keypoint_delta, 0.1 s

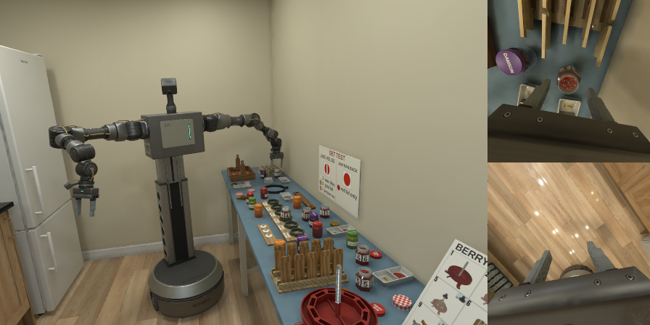R -770 498 1258, -7 97 -25, -96 0 28, 68. L 253 594 2366, 0 100 0, 100 0 10, 68. Base. Camera 692, -1 22 97, 100 5 0

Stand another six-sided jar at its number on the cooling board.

R500500500500500501500500501 L502501501500500500500501500 B500500500
